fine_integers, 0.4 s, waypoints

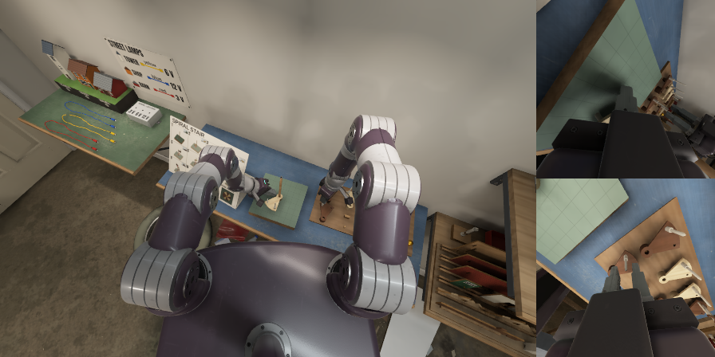R 430 -245 110, 0 0 -100, 70 -71 0, 24. L 479 -17 61, 17 -66 -73, 20 -71 68, 0. Base. Camera 10 0 1004, 50 1 -87, 1 -100 0
43009,-24465,10963,-29059,-11878,51,2380,47929,-1697,6140,23767,3268,1089,0,0,0,0

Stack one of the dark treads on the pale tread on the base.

43143,-24449,6736,-29042,-11939,27,2380,47607,-2006,5779,23768,3258,1096,9,4,-2,0
